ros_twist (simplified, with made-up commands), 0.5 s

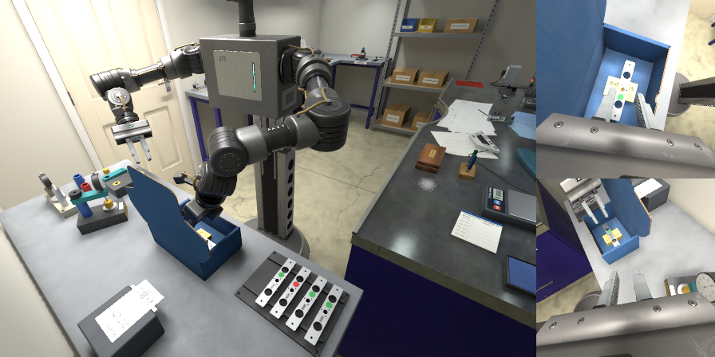R 539 -100 208, 30 64 -71, 91 -42 0, 24. L 591 176 109, 0 -53 -85, -100 2 -1, 34. Base. Camera 919 635 597, -69 -45 -56, -53 85 -3

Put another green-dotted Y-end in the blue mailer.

right_twist: {linear: {x: 0.000, y: 0.000, z: 0.000}, angular: {x: 0.00, y: 0.00, z: 0.00}}
right_gripper: {position: 0.024}
left_twist: {linear: {x: -0.010, y: 0.137, z: 0.029}, angular: {x: -0.01, y: 0.00, z: 0.72}}
left_gripper: {position: 0.034}
cmd_vel: {linear: {x: 0.000, y: 0.000}, angular: {z: 0.000}}
